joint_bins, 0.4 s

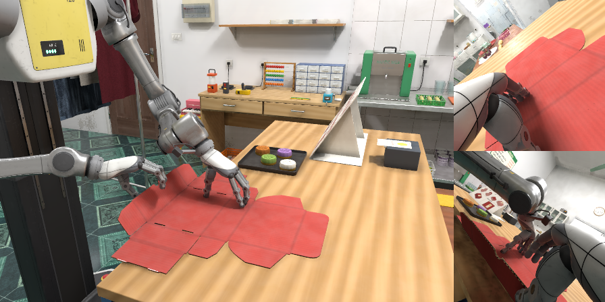R joints -17 21 -44 116 -17 -19 22, 415 -48 926, 46 33 -83, 67 48 56, 55, tips 12 12 134, 25 84 135, 6 84 135, -11 84 131. L joints 20 18 -52 93 -7 -70 62, 578 75 867, 2 0 -100, -100 -1 -2, 104, tips 9 10 133, 25 -113 135, 5 -113 136, -11 -113 131. Torso joints 915. Base. Camera 968 -759 1366, -38 85 -35, 91 41 -1

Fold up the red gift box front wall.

163 135 121 124 144 92 142 92 129 132 128 128 128 128 128 128 128 128 128 128 128 128 128 128 128 128 128 255 128 128 128 128 128 128 129 128 127 128 128 128 128 128 128 128
